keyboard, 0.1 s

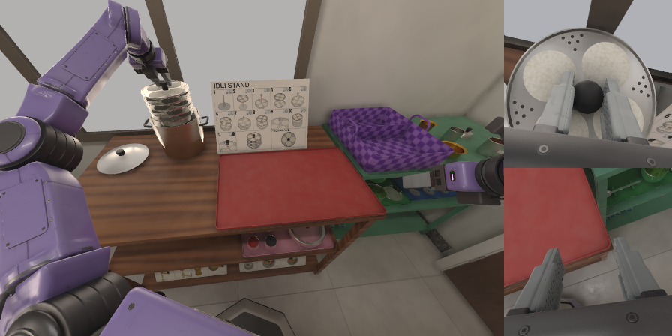R 404 305 254, 5 82 57, 100 0 -9, 54. L -323 210 655, -9 78 61, 99 0 14, 30. Base. Head 17 45. Camera 1284, 0 71 71, 100 0 0

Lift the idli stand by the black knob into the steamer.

L> f16 x10
